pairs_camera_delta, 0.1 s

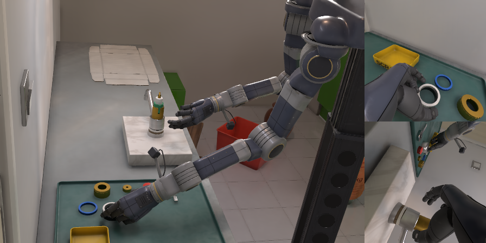R -24 -9 1647, -93 10 36, -29 42 -86, 65, tips 15 7 124, 24 87 125, 7 87 125, -10 40 66, -21 39 60. L -197 249 1325, -65 36 67, 59 -32 74, 41, tips 15 -8 125, 15 -85 125, 6 -44 74, -10 -40 66, -22 -39 60. Base. Camera 884, 11 -88 -46

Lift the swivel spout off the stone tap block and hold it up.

R: position x=-15 y=+2 z=+6 rotation rx=-0.1 ry=+0.0 rz=-0.1 grip=+1 thumb thumb_x=+0 thumb_y=+0 thumb_z=+0 index index_x=+0 index_y=+0 index_z=+0 middle middle_x=+0 middle_y=+0 middle_z=+0 ring ring_x=+0 ring_y=+0 ring_z=+1 little little_x=+0 little_y=+0 little_z=+1 | L: position x=+0 y=+0 z=+0 grip=-1 thumb thumb_x=+0 thumb_y=+0 thumb_z=+0 index index_x=+0 index_y=+0 index_z=+0 middle middle_x=+0 middle_y=+0 middle_z=-1 ring ring_x=+0 ring_y=+0 ring_z=+0 little little_x=+0 little_y=+0 little_z=+0 | base forward=+0 left=+0 turn_left=+0.0
